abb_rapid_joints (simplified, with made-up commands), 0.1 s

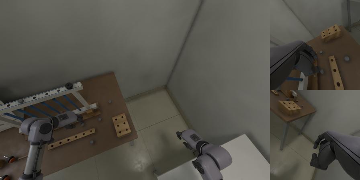R joints -36 23 134 21 -58 -6, 287 -292 106, 0 0 -100, 94 35 0, 7, tips 16 31 108, 22 62 110, 5 44 74, -11 40 66, -27 38 59. L joints 2 30 109 58 -81 -43, 442 318 133, 0 -1 -100, -56 83 0, 24, tips 15 -27 124, 22 -67 125, 5 -66 125, -11 -40 66, -27 -38 59. Torso joints 477. Base. Head -6 60. Camera 226 -7 854, 50 -6 -87, -11 -99 0
T_ROB_R: MoveAbsJ [-36.4,22.6,134.0,21.2,-58.1,-5.6], v10, fine, tool0;
T_ROB_R: g_MoveTo 6.9;
T_ROB_R: Set_thumb [15.7,30.9,108.3];
T_ROB_R: Set_index [22.2,61.8,109.8];
T_ROB_R: Set_middle [5.0,43.7,74.1];
T_ROB_R: Set_ring [-11.3,40.3,66.1];
T_ROB_R: Set_little [-27.1,37.9,59.1];
T_ROB_L: MoveAbsJ [1.6,30.4,109.1,58.3,-81.2,-43.3], v10, fine, tool0;
T_ROB_L: g_MoveTo 24.1;
T_ROB_L: Set_thumb [15.0,-27.4,124.1];
T_ROB_L: Set_index [22.2,-66.5,125.5];
T_ROB_L: Set_middle [5.0,-66.5,125.2];
T_ROB_L: Set_ring [-11.3,-39.8,65.7];
T_ROB_L: Set_little [-27.0,-37.5,59.3];
Set_torso [477.1];
Set_base [0.0,0.0,0.0];
Set_head [-6.4,59.9];

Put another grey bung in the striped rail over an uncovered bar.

T_ROB_R: MoveAbsJ [-36.4,22.7,133.9,21.4,-58.0,-5.6], v10, fine, tool0;
T_ROB_R: Set_thumb [15.8,30.9,108.3];
T_ROB_R: Set_index [21.7,61.2,109.8];
T_ROB_R: Set_middle [5.0,43.9,73.5];
T_ROB_R: Set_ring [-11.5,40.3,66.2];
T_ROB_R: Set_little [-27.3,37.8,58.6];
T_ROB_L: MoveAbsJ [5.7,26.1,96.8,56.7,-80.0,-55.2], v500, fine, tool0;
T_ROB_L: g_MoveTo 23.8;
T_ROB_L: Set_thumb [15.1,-27.4,124.1];
T_ROB_L: Set_index [22.0,-66.1,125.4];
T_ROB_L: Set_middle [5.0,-66.6,125.2];
T_ROB_L: Set_ring [-11.5,-39.8,65.8];
T_ROB_L: Set_little [-27.4,-37.5,59.1];
